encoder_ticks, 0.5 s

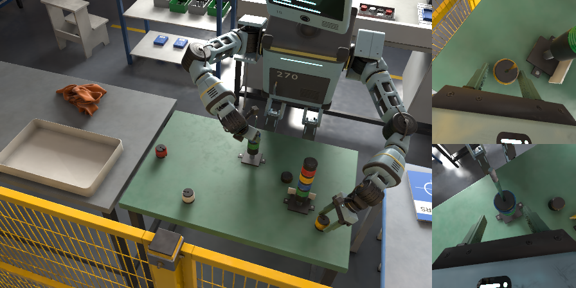R joints 127 29 -117 86 138 -86 63, 442 -136 969, -55 18 -81, 31 95 0, 78. L joints 93 34 -80 55 -72 58 -61, 663 223 837, 20 -55 -81, -94 -35 0, 62. Torso joints 436. Base. Camera 1543 66 2063, -67 -21 -72, -30 95 1
3498,2373,716,3030,3614,1075,2770,78,3103,2438,1140,2675,1230,2709,1357,62,436,0,0,2048

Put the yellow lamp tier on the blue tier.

3626,2680,695,3279,3615,1162,3044,78,3090,2409,1141,2636,1232,2697,1337,62,436,0,0,2048
